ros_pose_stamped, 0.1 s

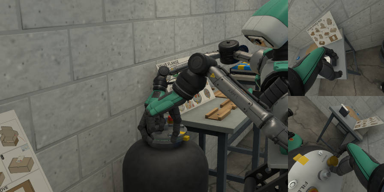R 521 -138 76, -1 0 -100, 7 100 0, 38, tips 17 21 125, 24 74 126, 6 74 125, -10 43 56, -22 42 51. L 339 399 232, 0 -1 -100, -99 -17 1, 44, tips 15 -17 125, 24 -76 125, 6 -77 125, -10 -40 66, -22 -39 60. Base. Camera 90 1193 567, 34 -91 -26, -94 -34 -3
right_pose: {position: {x: 0.5212, y: -0.1380, z: 0.0759}, orientation: {x: -0.033, y: -0.999, z: -0.001, w: 0.004}}
right_gripper: {position: 0.0381}
right_thumb: {thumb_x: 0.0166, thumb_y: 0.0208, thumb_z: 0.1245}
right_index: {index_x: 0.0239, index_y: 0.0740, index_z: 0.1256}
right_middle: {middle_x: 0.0063, middle_y: 0.0739, middle_z: 0.1255}
right_ring: {ring_x: -0.0097, ring_y: 0.0427, ring_z: 0.0557}
right_little: {little_x: -0.0220, little_y: 0.0419, little_z: 0.0507}
left_pose: {position: {x: 0.3389, y: 0.3990, z: 0.2316}, orientation: {x: 0.765, y: -0.644, z: 0.001, w: 0.004}}
left_gripper: {position: 0.0442}
left_thumb: {thumb_x: 0.0151, thumb_y: -0.0172, thumb_z: 0.1245}
left_index: {index_x: 0.0238, index_y: -0.0761, index_z: 0.1254}
left_middle: {middle_x: 0.0064, middle_y: -0.0767, middle_z: 0.1254}
left_ring: {ring_x: -0.0096, ring_y: -0.0404, ring_z: 0.0664}
left_little: {little_x: -0.0217, little_y: -0.0395, little_z: 0.0596}
base: {forward: 0.0000, left: 0.0000, turn_left: 0.000}

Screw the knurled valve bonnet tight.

right_pose: {position: {x: 0.5217, y: -0.1375, z: 0.0809}, orientation: {x: 0.198, y: -0.980, z: 0.000, w: 0.004}}
right_gripper: {position: 0.0438}
right_thumb: {thumb_x: 0.0165, thumb_y: 0.0173, thumb_z: 0.1245}
right_index: {index_x: 0.0239, index_y: 0.0761, index_z: 0.1257}
right_middle: {middle_x: 0.0063, middle_y: 0.0770, middle_z: 0.1255}
right_ring: {ring_x: -0.0099, ring_y: 0.0422, ring_z: 0.0562}
right_little: {little_x: -0.0214, little_y: 0.0411, little_z: 0.0513}
left_pose: {position: {x: 0.3391, y: 0.3990, z: 0.2314}, orientation: {x: 0.765, y: -0.644, z: 0.001, w: 0.004}}
left_gripper: {position: 0.0441}
left_thumb: {thumb_x: 0.0151, thumb_y: -0.0173, thumb_z: 0.1245}
left_ring: {ring_x: -0.0096, ring_y: -0.0404, ring_z: 0.0665}
left_little: {little_x: -0.0213, little_y: -0.0395, little_z: 0.0589}
base: {forward: 0.0000, left: 0.0001, turn_left: 0.000}
